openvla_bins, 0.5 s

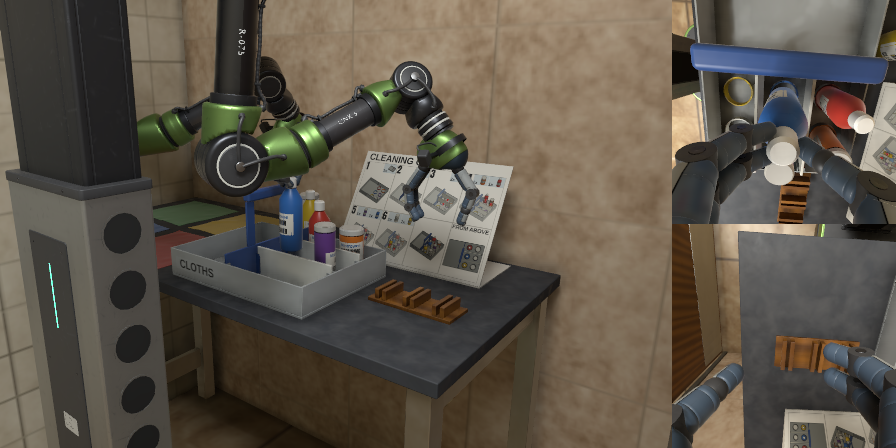R 188 -17 1038, 0 96 27, -87 -13 47, 66, tips 0 -42 145, 12 41 146, -12 41 146. L -103 -101 1293, -1 97 26, 63 -20 75, 15, tips 0 18 145, 12 -15 146, -12 -14 146. Base. Camera 489, 0 -96 -26

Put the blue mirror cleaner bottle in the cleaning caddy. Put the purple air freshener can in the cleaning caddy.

128 128 128 128 128 128 135 128 128 128 128 128 128 128 128 128 128 148 133 128 128 128 1 128 128 128 128 128 128 128 128 128 128 128 128
